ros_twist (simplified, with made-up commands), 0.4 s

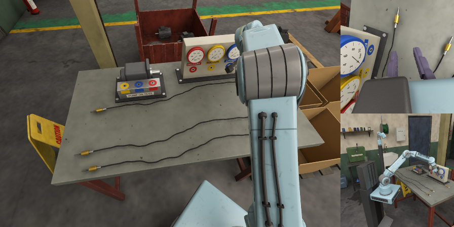R 659 324 149, 51 -12 -85, -22 -98 0, 32. Base. Camera -6 230 617, 43 35 -83, 63 -77 0

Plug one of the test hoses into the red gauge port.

twist: {linear: {x: 0.203, y: -0.014, z: -0.159}, angular: {x: -0.04, y: -0.20, z: -0.08}}
gripper: {position: 0.032}
cmd_vel: {linear: {x: 0.000, y: -0.001}, angular: {z: 0.000}}
